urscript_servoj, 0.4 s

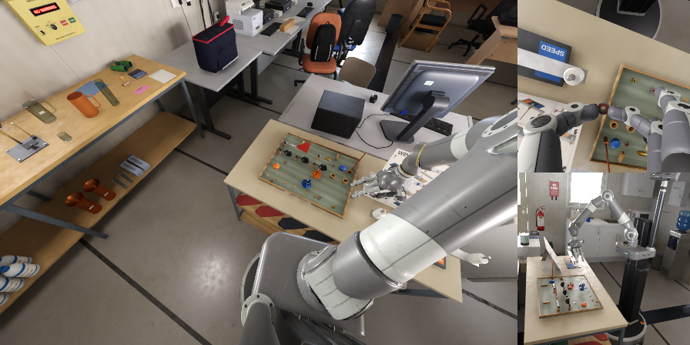R joints 40 35 10 109 -20 49 -130, 475 -258 185, -7 7 -99, -1 100 7, 13, tips 0 -19 158, 30 95 176, 0 16 160, -30 99 175. Torso joints 870. Base. Camera 6 174 925, 52 14 -85, 25 -97 0
servoj([0.7066, 0.6058, 0.1714, 1.9077, -0.3410, 0.8583, -2.2747])
rq_move(234)
set_thumb([0.000, -0.019, 0.158])
set_index([0.030, 0.095, 0.176])
set_middle([0.000, 0.016, 0.160])
set_ring([-0.030, 0.099, 0.175])
set_torso([0.870])
set_base([0.000, 0.000, 0.0000])

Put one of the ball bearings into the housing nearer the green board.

servoj([0.8075, 0.6752, 0.1387, 1.8329, -0.3289, 0.8737, -2.3268])
rq_move(255)
set_thumb([0.000, -0.016, 0.156])
set_index([0.030, 0.095, 0.177])
set_middle([0.000, 0.011, 0.157])
set_base([0.000, 0.000, -0.0001])
